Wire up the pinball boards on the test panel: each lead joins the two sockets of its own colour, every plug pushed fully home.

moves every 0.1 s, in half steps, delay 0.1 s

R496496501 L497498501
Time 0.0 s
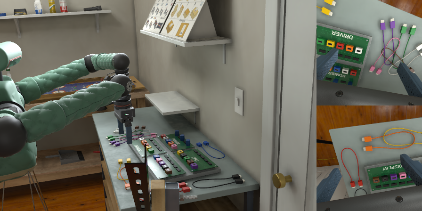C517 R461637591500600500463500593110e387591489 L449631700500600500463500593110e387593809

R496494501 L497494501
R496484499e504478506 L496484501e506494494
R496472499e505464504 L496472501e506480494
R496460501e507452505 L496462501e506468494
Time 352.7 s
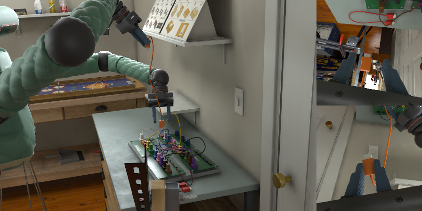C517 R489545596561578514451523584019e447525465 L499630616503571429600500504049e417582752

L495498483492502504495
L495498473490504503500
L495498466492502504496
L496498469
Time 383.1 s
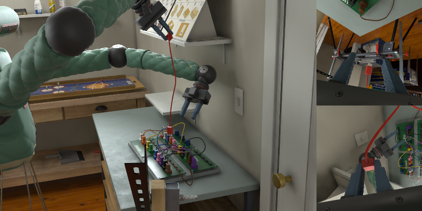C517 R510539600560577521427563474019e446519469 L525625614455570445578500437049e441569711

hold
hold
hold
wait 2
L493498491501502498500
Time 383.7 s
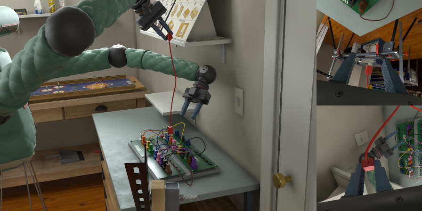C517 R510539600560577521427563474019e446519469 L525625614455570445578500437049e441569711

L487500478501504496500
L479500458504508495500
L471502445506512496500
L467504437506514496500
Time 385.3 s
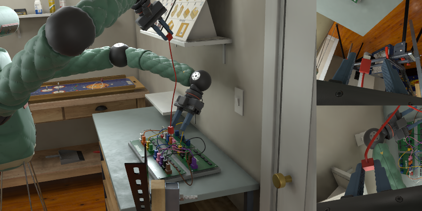C517 R510539600560577521427563474019e446519469 L514628588452577459565500424049e446566695

hold
hold
L490496498501498496500
L483496494503496492495
L475496487503496491500
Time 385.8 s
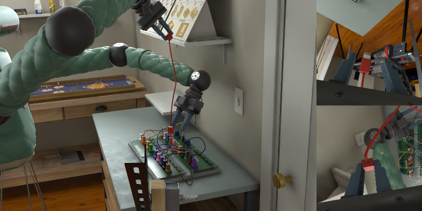C517 R510540600560577521427563474019e446519469 L513628587454579459565499424049e445564697

L471498481503496492495
L474498482e502498488
L483498489499500497495
L489498494
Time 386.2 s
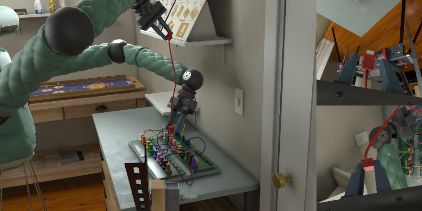C517 R510539600560577521427563474019e446519469 L508628584458581459567498426040e445561698

L494498500500500500500
L496496501
hold
L496496501500500500465
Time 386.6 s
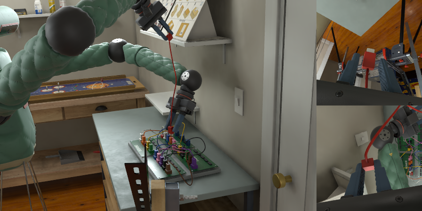C517 R510540600560577521427563474019e446519469 L507628583458581459567497426035e445561698

hold
hold
hold
R495498502 L496498505
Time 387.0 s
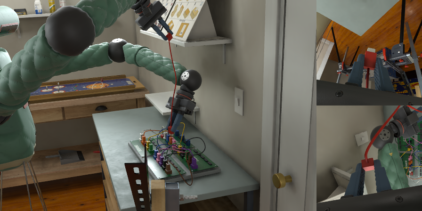C517 R510539600560577521427563474019e446519469 L507628583458581459567497426019e445561698

R490508511497496497500 L496498518
R484522522493490495500 L496498535500502500500
R475542540489486494500 L496496564500506500500
R468560554486480493500e528502535 L494498587500508500500
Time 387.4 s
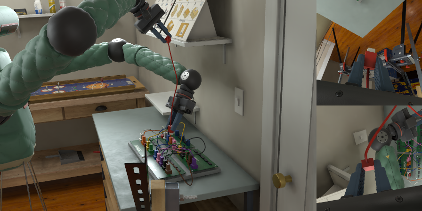C517 R508543603561577521430564469019e447519470 L507629588458581460566497425019e444561701

R464570564482476491500e531498545 L493498602500508500500
R462572565482476491500e536502549 L492498604501508503500
R461574562482476491500e539504552 L494498604501508503500
R462574559482476491500e538502558 L493500602500508500500
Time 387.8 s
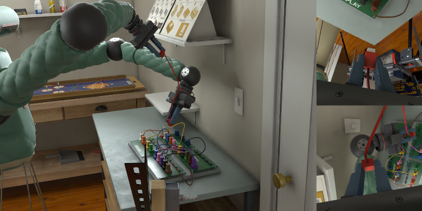C517 R501560617562576522441563449019e452517479 L506629610455581462562498421019e439561714

R462574559482476491500e540502565 L493500602500508500500
R461574562482476491500e541502574 L494498606502508501500
R462572563482478491500e542504579 L494498604502508501500
R462576565480476491500e542506585 L494498606502508501500
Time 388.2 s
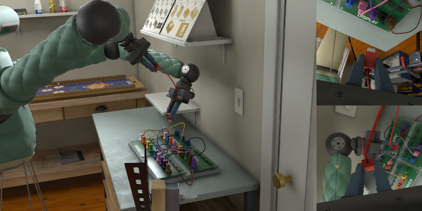C517 R493579632563574522458557429019e461515496 L505629636452581466556498417019e431561730

R460574564480476491500e540508589 L494498606499508502500
R461574562480476491500e539510593 L494498606499508502500
R463574561482478491500e538512596 L492498604502508501500
R462574563482478491500e536514602 L492498604502508501500
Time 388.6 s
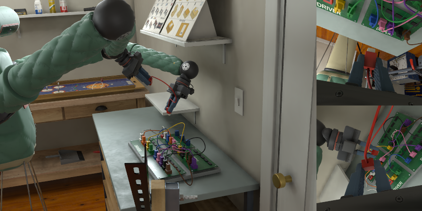C517 R485596646564573522475547415019e469515515 L505630659449580469551499414019e424562740

R461574562480476491500e533518608 L492498604499508502500
R461572560480476491500e530522606 L495500602499508502500
R463574561482478491500e525524609 L495498602502508501500
R463576561480478491500 L494498604502508501500
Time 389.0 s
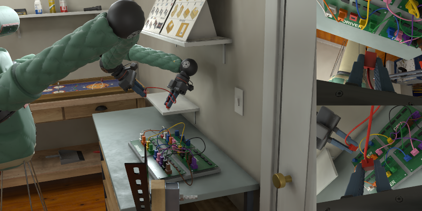C517 R478611658565572523492536407019e473516533 L504630679447580471547499411019e420562746

R464572559480478491500 L493500602499508502500
R463576557480476491500 L494506598499508502500
R470580549482478491500 L494524581501508503500
R476588536483478489500e508544594 L495546562501508503500e513532492
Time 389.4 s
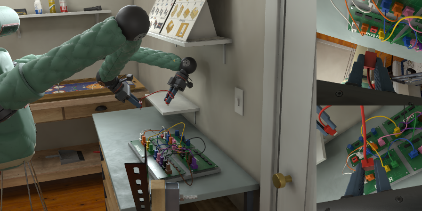C517 R471628671566571523511521403019e476521557 L504632702444579474541499409019e414564753

R482594526481478489500 L496570541499508502500
R487594519480478491500 L497584526500508500500
R493598514483480494500 L496596518502508501500
R498596512487484495500 L491594512502506501500
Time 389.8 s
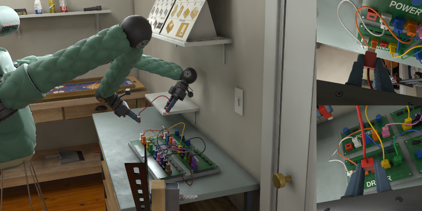C517 R468653678567570523529504404019e477533580 L503651712441578478535500406019e415574753

R509588512493492495500e510566548 L484588503500504500500
R517578511497496497500 L479580494
R523562508 L474564489
R524540504e520564492 L474544489
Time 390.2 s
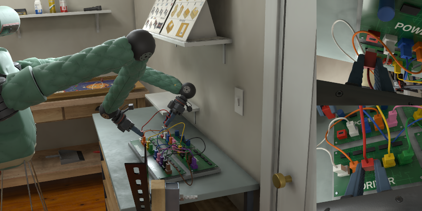C517 R472671681568569524533499406019e479545588 L499670712441578479534500406019e415583754

R518522502e523562478 L480524491
R513512500e518552479 L486512491
R506502500e510532491 L491502495e516512486
hold
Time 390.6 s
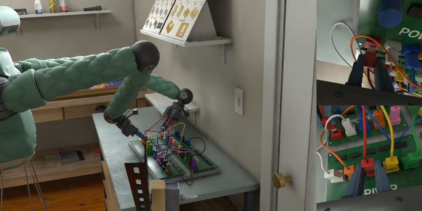C517 R475674682568570524534500406019e482554584 L496674710441578479534500406019e414584755

hold
hold
hold
hold
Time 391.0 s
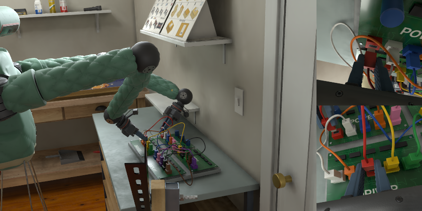C517 R475674682568569524534499406019e482554584 L496674711441578479534500406019e414584755

R500496494 L500496494
R502496494 L501496492
hold
R499498496 L499498497
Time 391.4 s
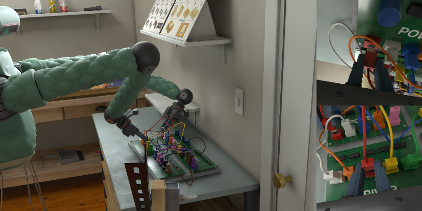C517 R476674681568569524534500406019e482553583 L496674710441578479534500406019e414584755

hold
hold
R496498499
R496500499 L498498499
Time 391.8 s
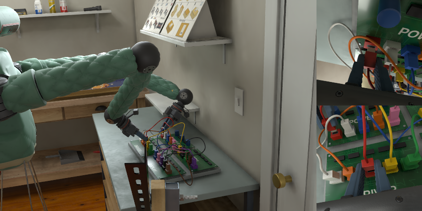C517 R475674681568569524534500406019e482554583 L496674710441578479534500406019e414584755

R497504497 L498500499
R497506497500498500500 L496504499
R497508497 L497506497
R497508497 L499508497
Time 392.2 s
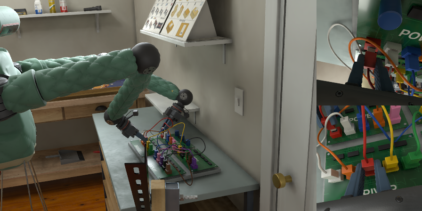C517 R475676681568570524534499406019e483555584 L496675710441578479534500406019e414584755

R499508497 L499508497
R499508497 L499506497
R499508497 L498506499
hold
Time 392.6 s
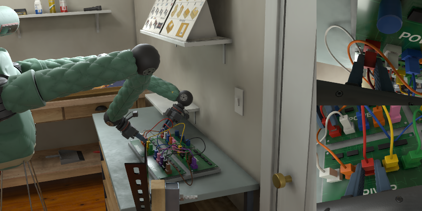C517 R475677681568569525534500406019e483556584 L496676710441578479534500406019e415585754

hold
hold
R499508497 L499506497
R499512497 L499512497
R499518497e504530499 L499518497
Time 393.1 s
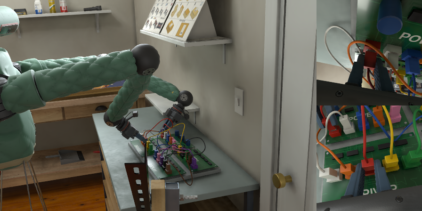C517 R475677681568569525534500406019e483556584 L496677710440577478534500406019e415586754

R499524497499500504500e510544491 L498522499
R499526497e512552485 L498524499
R499522497e510546484 L499522497
Re509538488
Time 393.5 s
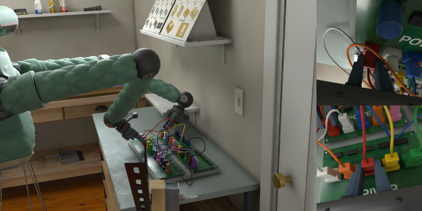C517 R475678681569568525534500406019e484561583 L496678710440577478534500406019e416587753

L498520499
R499512497 L498510499
R498502499 L498500499
R499500497 L498498499
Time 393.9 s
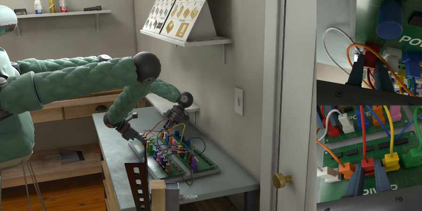C517 R475678681569568525534500406019e485563581 L496678710440577479534500406019e416587753

hold
hold
R497494497 L495494496500500500500
hold
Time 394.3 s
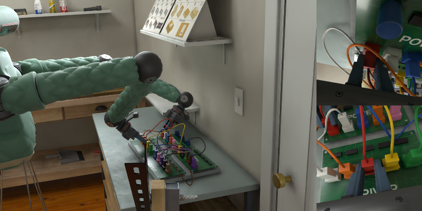C517 R475678681568570524534499406019e485562580 L496678710440577478534500406019e415587754

R497494497501500498500
hold
R497494497500500500500
hold
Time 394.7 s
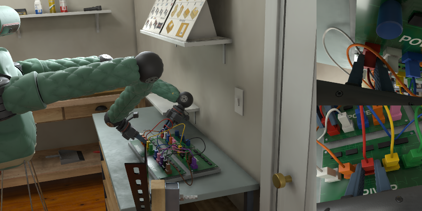C517 R475678681568570524534499406019e485562580 L496678710440577478534500406019e415586754

hold
hold
R497494497500500500510 L495494496500500500510
R497494497500500500507 L495494496499500502507
hold
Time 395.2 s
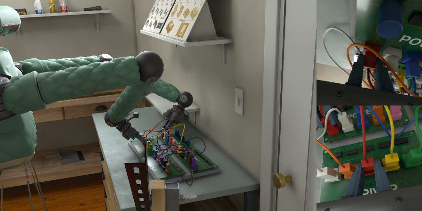C517 R475678681567570524534499406019e485562580 L496678710441578478534500406029e414586755

hold
hold
hold
R497498497 L501498498
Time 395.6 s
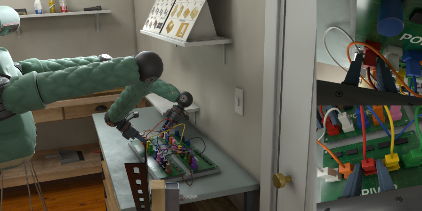C517 R475678681567570524534499406026e485562580 L495677710440577478534500406026e414586754

R493498495 L504496501501500498500
R488494493 L509490503503500497500
R476478491 L516472504
R465458485 L520452503501500498500
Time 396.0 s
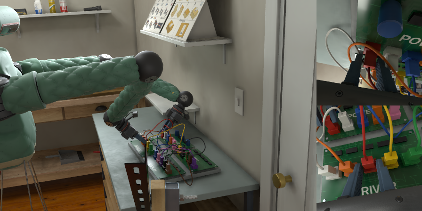C517 R473677680567570524534499406026e485561580 L497676711441578479534500406026e415585754

R461440484498500506500 L519434505503500492500
R465428485496500511500 L518422504505500487500
R472414490493500521500 L514410503507500479500
R480410491489500530500 L509408503509500474500
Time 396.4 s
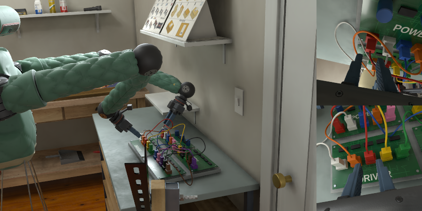C517 R466664678563575522534499406026e484550574 L502662712447582481534500406026e413575756

R488406493488500534500 L508404503510500472500e480440514
R486406493488500534507 L504406499511500470510
R478412490488500534500 L492416493510500472500
R464422487488500534526 L476430489509500474527
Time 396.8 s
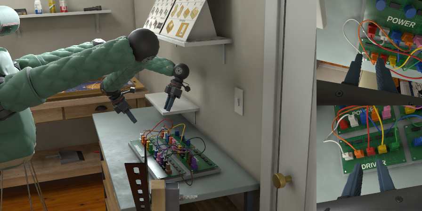C517 R462643676542589515535499406029e482537563 L503642713466593488534500406026e403560763

R444442480488500532500e497488478 L457448483509500476500
R431458473490502528508e499494485 L446462478507500479509
R440474478493500521500 L454476481505500485500
R459484483495500513500 L471484487503500491500
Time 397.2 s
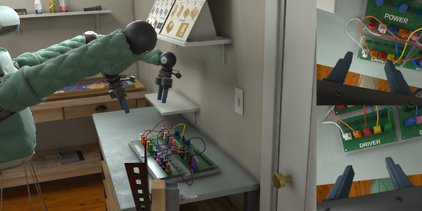C517 R452633673523597508534500406060e481533559 L495632710482598493533500406060e393554769

R483492489 L488494493
R496498494499500502500 L496498494
R501500496 L499498496
hold
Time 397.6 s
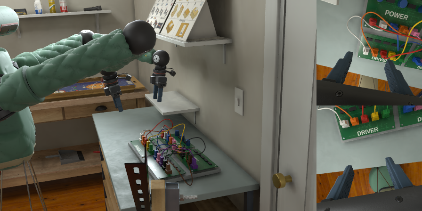C517 R447631671517598506535500406060e481534558 L492631709486599495533500406060e390553772

hold
hold
R494496498 L495496496
L497496497
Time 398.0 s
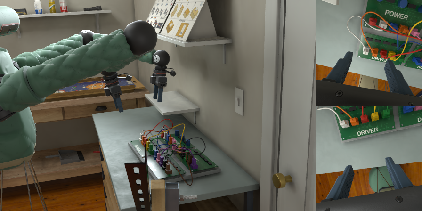C517 R446631671517598506535500406060e481533558 L491631709486599495533500406060e390553772

hold
R499498497 L499496497
hold
hold
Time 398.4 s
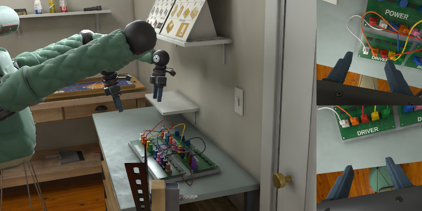C517 R446631671517598506535500406060e481533558 L491631709486599495533500406060e390553772

hold
hold
hold
hold
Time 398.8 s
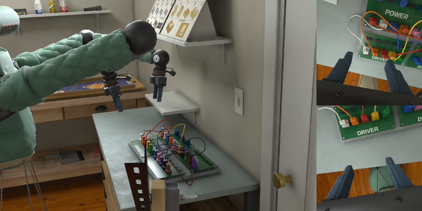C517 R446631671517598506535500406060e481533558 L491631709486599495533500406060e390553772

hold
hold
hold
hold
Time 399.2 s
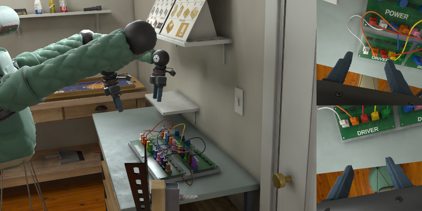C517 R446631671517598506535500406060e481533558 L491631709486599495533500406060e390553772

done
